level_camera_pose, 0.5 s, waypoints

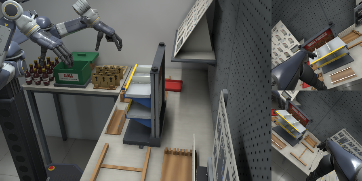R -325 412 959, 0 100 0, 100 0 -6, 96, tips 15 -12 123, 21 106 124, 4 106 125, -13 107 122, -28 104 102. L -159 485 1294, 0 100 0, -100 0 6, 96, tips 15 12 123, 23 -106 124, 6 -106 125, -10 -40 66, -22 -39 60. Base. Camera 912, -2 50 87, 100 4 0
R419603490500600500600500494096t500500500i500500500m500500500r500500500l500500500 L460621574500600500400500506096t500500500i500500500m500500500r500500500l500500500 B500500500

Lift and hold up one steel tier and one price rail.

R419603489500600500600500494096 L460621573500600500400500506096l500499501 B548542435
